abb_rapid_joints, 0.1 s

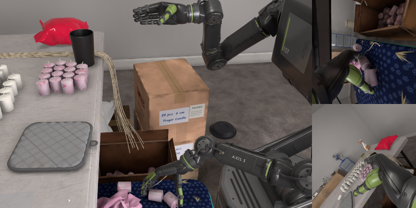R joints 41 18 -26 129 -9 -84 116, 551 -134 961, 82 56 -11, 56 -83 4, 96, tips 15 -12 123, 21 106 124, 4 106 125, -13 107 122, -28 104 102. L joints 24 24 -48 86 -9 -57 12, 541 184 471, 30 50 -81, -86 51 0, 96, tips 14 16 121, 21 -106 124, 4 -104 125, -12 -103 122, -28 -103 103. Torso joints 182. Camera 642 862 1275, -10 -83 -54, -99 12 0
T_ROB_R: MoveAbsJ [41.5,18.0,-25.7,129.4,-8.9,-83.6,116.3], vmax, fine, tool0;
T_ROB_R: g_MoveTo 96.0;
T_ROB_R: Set_thumb [14.9,-12.0,123.1];
T_ROB_R: Set_index [21.1,105.6,124.2];
T_ROB_R: Set_middle [3.9,106.3,125.3];
T_ROB_R: Set_ring [-12.6,106.7,121.6];
T_ROB_R: Set_little [-28.2,104.3,102.2];
T_ROB_L: MoveAbsJ [23.7,23.5,-47.9,86.1,-9.2,-56.6,12.0], vmax, fine, tool0;
T_ROB_L: g_MoveTo 96.0;
T_ROB_L: Set_thumb [14.2,16.2,121.1];
T_ROB_L: Set_index [20.6,-105.9,123.6];
T_ROB_L: Set_middle [4.0,-103.6,125.2];
T_ROB_L: Set_ring [-12.5,-102.6,121.6];
T_ROB_L: Set_little [-28.3,-102.9,103.1];
Set_torso [181.6];

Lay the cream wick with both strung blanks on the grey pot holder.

T_ROB_L: MoveAbsJ [23.4,23.2,-47.7,85.5,-10.4,-56.0,12.8], vmax, fine, tool0;
T_ROB_L: Set_thumb [15.2,24.2,116.1];
T_ROB_L: Set_index [20.6,-108.9,122.6];
T_ROB_L: Set_middle [4.0,-98.5,125.2];
T_ROB_L: Set_ring [-12.5,-96.6,121.6];
T_ROB_L: Set_little [-27.5,-99.2,105.6];
